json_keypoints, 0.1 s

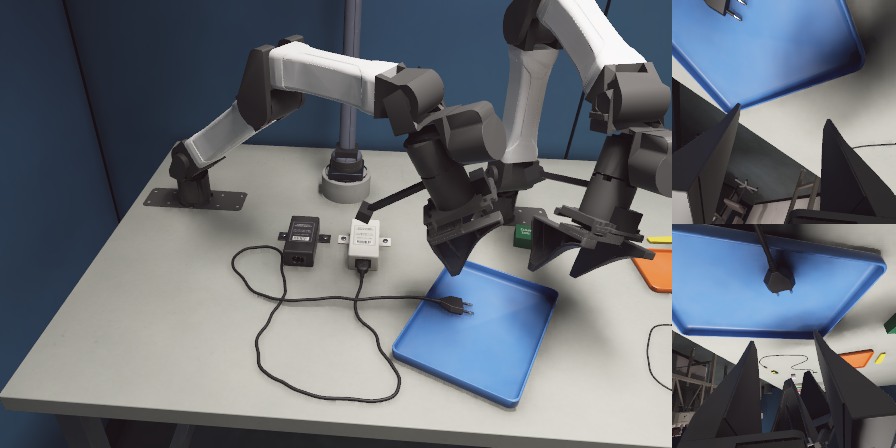R 339 175 903, 6 51 -86, -100 6 -3, 52. L 345 320 903, 35 -22 -91, -28 90 -32, 75. Camera 991 49 1404, -82 -6 -57, -8 100 1
{"right": {"points": [331.8, 113.5, 1005.5, 374.8, 172.5, 903.8, 303.4, 176.9, 901.3]}, "left": {"points": [303.2, 346.2, 1012.3, 331.5, 363.2, 887.6, 358.6, 277.5, 918.1]}}

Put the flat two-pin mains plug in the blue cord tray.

{"done": true}
